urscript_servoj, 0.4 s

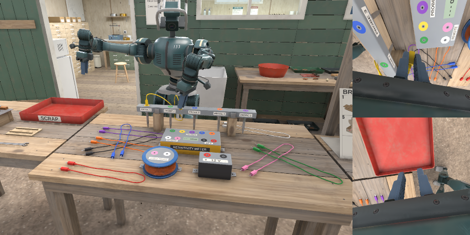R joints 107 63 -89 92 -92 108 104, 468 -404 257, 4 -17 -99, -97 -24 0, 26. L joints 91 17 -68 19 -95 101 82, 638 255 181, -6 -28 -96, 98 -21 0, 12. Torso joints 417. Base. Camera 1563 541 539, -87 -29 -40, -32 95 0
servoj([1.8677, 1.1007, -1.5595, 1.6040, -1.5972, 1.8904, 1.8066]) # right
rq_move(195) # right
servoj([1.5881, 0.2904, -1.1823, 0.3350, -1.6526, 1.7609, 1.4280]) # left
rq_move(227) # left
set_torso([0.417])
set_base([0.000, 0.000, 0.0000])

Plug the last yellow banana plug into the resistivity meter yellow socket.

servoj([1.8674, 1.1018, -1.5594, 1.6036, -1.5970, 1.8899, 1.8053]) # right
servoj([1.3666, 0.5348, -1.0258, 0.6501, -1.5176, 1.4787, 1.9466]) # left
rq_move(254) # left
